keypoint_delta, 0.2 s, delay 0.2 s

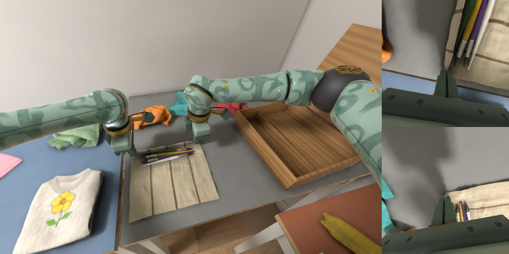R 21 429 354, -2 100 7, 23 7 -97, 2. L -199 429 299, -1 100 6, 23 6 -97, 2. Base. Head -14 46. Camera 457, 0 72 70, 100 0 0

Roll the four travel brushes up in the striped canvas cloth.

R507482469496495518494498527 L506482468495499529497496520 B500500500 E501500
